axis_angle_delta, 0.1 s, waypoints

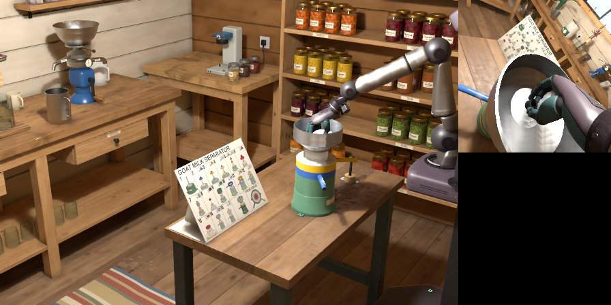R 489 256 304, 2 -2 -100, 81 59 1, 15, tips 15 31 124, 24 60 125, 6 62 126, -10 43 56, -22 41 51. Base. Camera -571 2201 1178, 57 -73 -39, -79 -61 0

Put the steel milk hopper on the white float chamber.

position: 0.1 0.0 0.0; gripper: 0.0; thumb: 0.0 1.2 -0.4; index: -0.1 -0.6 -0.2; middle: 0.0 -0.7 -0.3; ring: 0.0 0.0 0.0; little: 0.0 0.0 0.0
base: 0.0 0.0 0.0
